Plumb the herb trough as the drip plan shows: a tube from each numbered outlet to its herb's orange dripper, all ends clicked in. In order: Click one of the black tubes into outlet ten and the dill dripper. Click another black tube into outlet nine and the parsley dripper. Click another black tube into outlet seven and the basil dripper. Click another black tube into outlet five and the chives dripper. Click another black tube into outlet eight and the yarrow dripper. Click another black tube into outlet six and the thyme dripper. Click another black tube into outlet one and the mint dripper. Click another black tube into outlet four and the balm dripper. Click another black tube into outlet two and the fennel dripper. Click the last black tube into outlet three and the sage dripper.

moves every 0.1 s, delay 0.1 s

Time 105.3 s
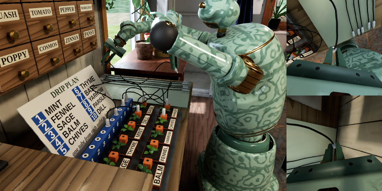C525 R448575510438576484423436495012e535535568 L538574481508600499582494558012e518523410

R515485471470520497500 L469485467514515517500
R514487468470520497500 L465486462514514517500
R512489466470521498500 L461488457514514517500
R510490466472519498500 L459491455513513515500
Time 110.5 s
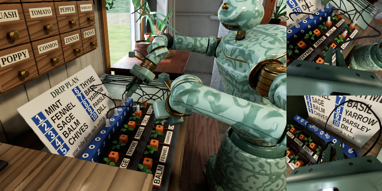C525 R484586435441573467451500587012e531550524 L517587390483573566597500525012e592557323

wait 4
L501499499
R501499499
hold
hold
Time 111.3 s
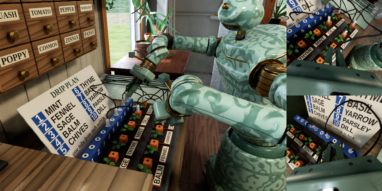C525 R484586435441573467451500587012e531550524 L517587390483573566597500525012e593557323

L501500500
R500500500 L501500501
R496501498 L500501505
R492503495 L498503510
R487506492 L496506515
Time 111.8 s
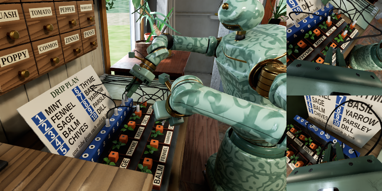C525 R483586434441573467451500587012e531550523 L517588391483573566597500525012e592557323

R485508490 L496508518
R487509491 L496509516
R491509494 L498510511
R496508498 L500509505
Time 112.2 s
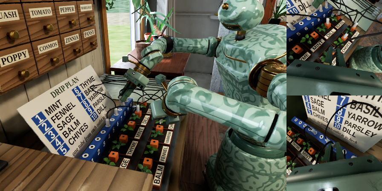C525 R477590431441574467451500587012e530553518 L516591397483573566597500525012e588557324

R499506500 L500506501
R501503500 L500503500
hold
hold
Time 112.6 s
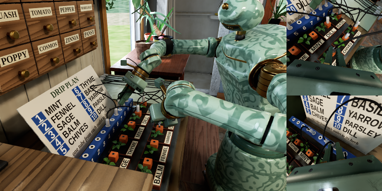C525 R476593430441573467451500587012e530555517 L515594399483573566597500525012e587558324

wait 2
R501500500
R501501500 L501501500
R501503500 L501503500
R501505500 L501505500
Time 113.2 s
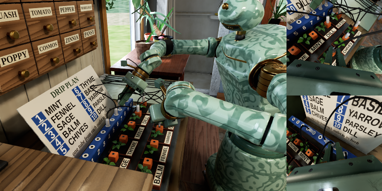C525 R476593430441573467451500587012e530556517 L515595399483573566597500525012e587558324

R501506500 L501505500
R501505500 L501506500
R501506499 L500507500
R501508499 L500508500
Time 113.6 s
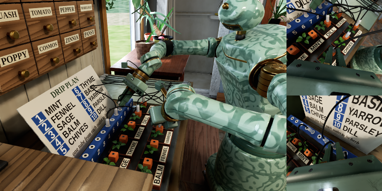C525 R476595430440573467451499587012e530557517 L515597399482573567597500525012e588559324

R501508499 L500509500
R501510499 L500510500
R501512499 L500512500
R501513499 L500511500
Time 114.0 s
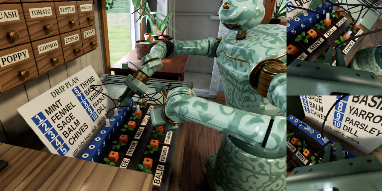C525 R476597430439572467451499587012e530558518 L516598399482572567597500525012e588559324

R501510499 L500511500
hold
R501510499
L500511500
hold
R501508499 L500508500
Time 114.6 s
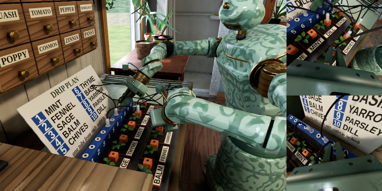C525 R476597430439571466451499587012e530559518 L516598399482571568597501525012e588559324

R501503499 L500503500
R501500499 L501500500
R501498499 L501498500
R501497499 L501497500
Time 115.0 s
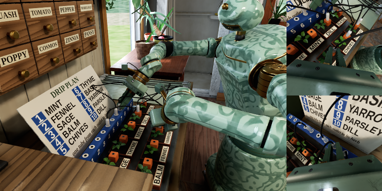C525 R476597430440573467451499587012e530558518 L515598399483572567597500525012e588559324

hold
hold
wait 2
R501498500500500500500 L501499500
hold
